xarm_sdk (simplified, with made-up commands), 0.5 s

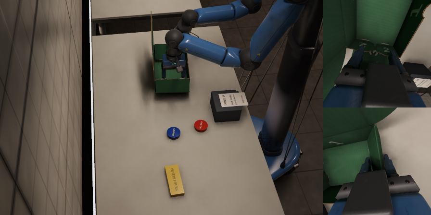R 484 -117 937, 43 3 -90, -5 -100 -6, 40. L 485 103 988, 0 0 -100, -100 3 0, 74. Base. Camera 650 1415 2299, -6 -66 -75, -100 9 0
right.set_servo_cartesian([483.9, -117.2, 937.2, -176.2, -25.1, -4.8])
right.set_gripper_position(359)
left.set_servo_cartesian([485.2, 102.8, 987.8, 179.7, 0.0, -91.5])
left.set_gripper_position(667)
base.move(0.0, 0.0, 0.0)

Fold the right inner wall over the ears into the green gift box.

right.set_servo_cartesian([485.1, -129.6, 931.7, -181.2, -24.9, -2.4])
right.set_gripper_position(107)
left.set_servo_cartesian([481.8, 103.2, 977.4, 179.9, -0.2, -91.3])
left.set_gripper_position(673)
base.move(-0.1, 0.0, 0.0)
